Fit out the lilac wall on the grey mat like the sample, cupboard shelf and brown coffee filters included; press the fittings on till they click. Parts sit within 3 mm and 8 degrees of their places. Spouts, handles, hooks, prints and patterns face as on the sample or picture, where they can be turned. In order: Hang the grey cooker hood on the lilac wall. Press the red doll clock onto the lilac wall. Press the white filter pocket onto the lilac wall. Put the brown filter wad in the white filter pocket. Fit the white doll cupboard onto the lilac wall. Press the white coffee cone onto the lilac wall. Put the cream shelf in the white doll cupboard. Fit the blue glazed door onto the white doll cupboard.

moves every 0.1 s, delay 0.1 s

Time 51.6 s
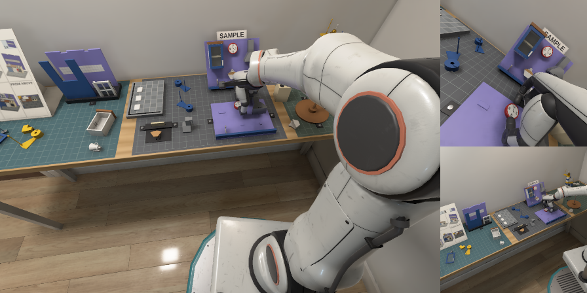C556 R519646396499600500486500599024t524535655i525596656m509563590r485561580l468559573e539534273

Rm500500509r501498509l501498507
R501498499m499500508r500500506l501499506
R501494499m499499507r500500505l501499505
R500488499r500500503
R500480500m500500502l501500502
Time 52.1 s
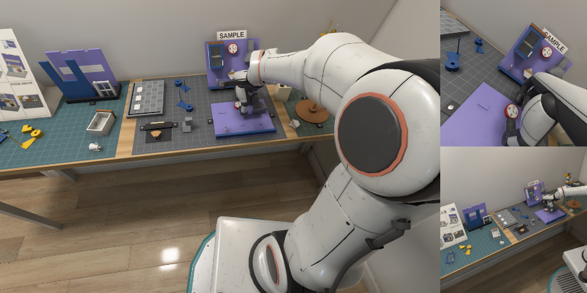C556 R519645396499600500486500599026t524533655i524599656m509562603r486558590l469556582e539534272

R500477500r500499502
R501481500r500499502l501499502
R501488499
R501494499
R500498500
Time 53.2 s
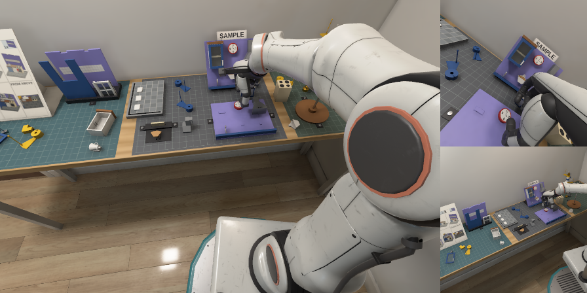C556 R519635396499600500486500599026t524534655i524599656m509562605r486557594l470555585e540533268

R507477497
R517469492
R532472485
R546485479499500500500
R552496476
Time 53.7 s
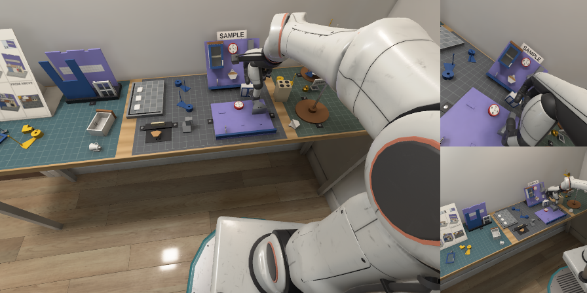C556 R529623391499600501486499599026t524534655i524599656m509562605r486557594l470555585e541533260

R554500476499499499500
R556500475
R556500475
R552505476
R546513479
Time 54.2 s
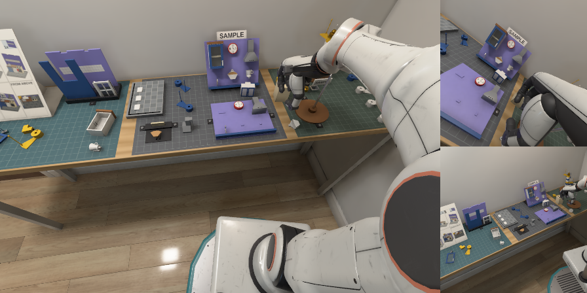C556 R558622378499600501485499599026t524534655i524599656m509562605r486557594l470555585e539533251

R533522485
R519527491
R508526495
R502518498
R500509499
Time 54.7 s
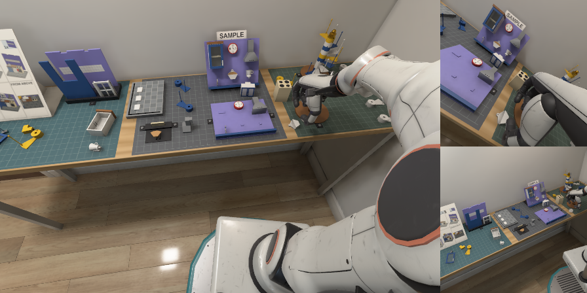C556 R570634373500600500485500599026t524534655i524599656m509562605r486557594l470555585e539533254

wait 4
R500500500
hold
R499500500
hold
hold
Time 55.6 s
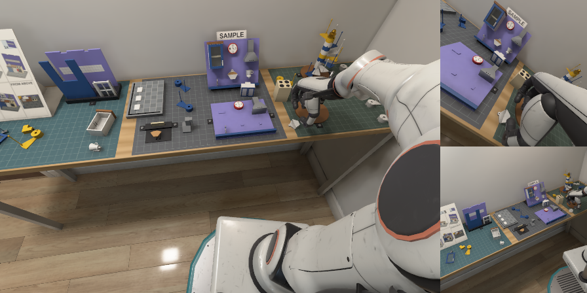C556 R570636373500600500485500599026t524534655i524599656m509562605r486557594l470555585e540533254

R500500499
R500503499
R500506499
R500511499
R500514499
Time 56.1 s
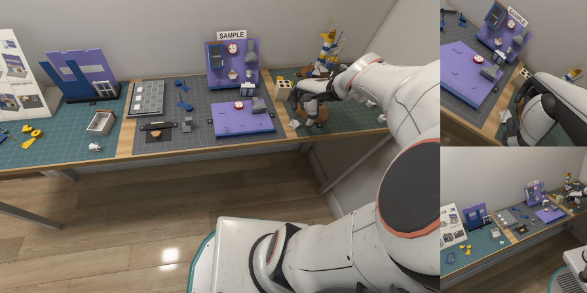C556 R570638373500600500485500599026t524534655i524599656m509562605r486557594l470555585e540533255

R499514499
R500511499501500501500
R500511499
R500511499
R500508500
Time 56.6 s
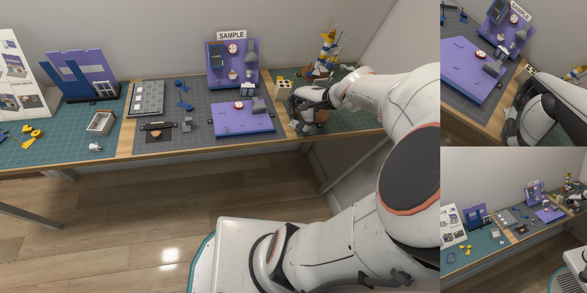C556 R570645372499600500485500599026t524534655i524599656m509562605r486557594l470555585e541533258

R500505500
hold
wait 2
Rt500506499i500495500
hold
hold
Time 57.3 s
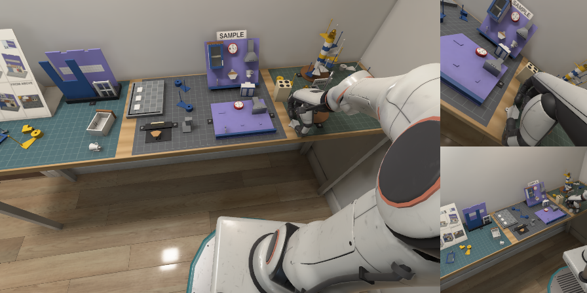C556 R570647373499600500485500599024t524534655i524599656m509562605r486557594l470555585e542533259

Rt501503500i501495500
hold
Rt500498500i500499500
Rt500502499i501496498m500500497r500501497l500501497
Rt500506497i501493496m500500495r500500496l501500496
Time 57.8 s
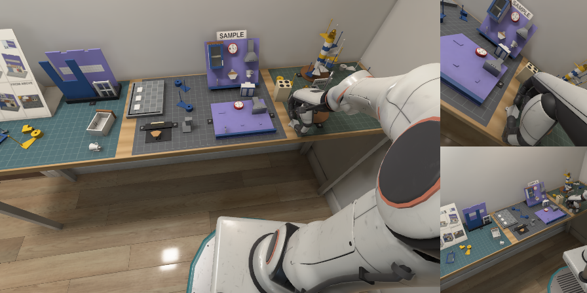C556 R570647373499600500485500599018t524538655i524594657m509562605r486557594l470555585e542533259

Ri501492497r500500496l501501496
Rt501509497i501491497m500500495r500500496l501501496
Rm500500496r500500496l501501496
Rt501510497m500500496r500501496
Rm501500496r500501496l500501497
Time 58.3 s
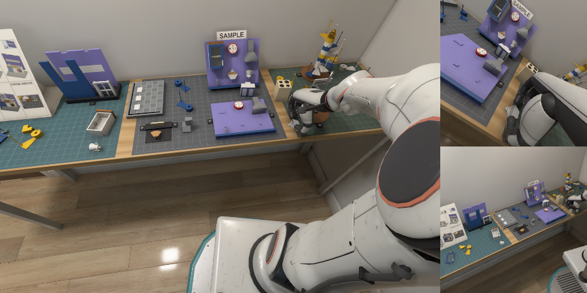C556 R570647373499600500485500599018t524538654i524593656m509562597r486557586l470556578e542533259

R500496500m501500496r500501496l500501497
R500489500m500500496r499501496l500501497
R498477500m500500496r499501496l500501497
R493464499
R487462499500504500500m500501497r500502498l500501498
